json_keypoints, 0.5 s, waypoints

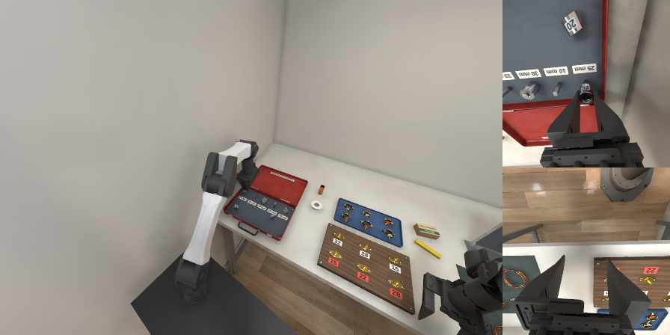R 397 -302 76, 1 -1 -100, 1 100 -1, 75. L 507 451 49, 13 2 -99, -12 99 0, 24. Camera 22 51 713, 62 46 -64, 60 -80 0
{"right": {"points": [395.1, -300.4, 196.0, 396.2, -349.5, 76.7, 397.4, -254.6, 75.4]}, "left": {"points": [491.6, 448.5, 167.9, 504.1, 472.7, 48.9, 509.4, 428.7, 48.8]}}

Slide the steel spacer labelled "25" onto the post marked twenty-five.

{"right": {"points": [395.1, -300.6, 196.0, 396.2, -349.7, 76.7, 397.4, -254.7, 75.4]}, "left": {"points": [491.7, 448.5, 152.6, 504.4, 471.4, 33.7, 509.3, 430.0, 33.6]}}
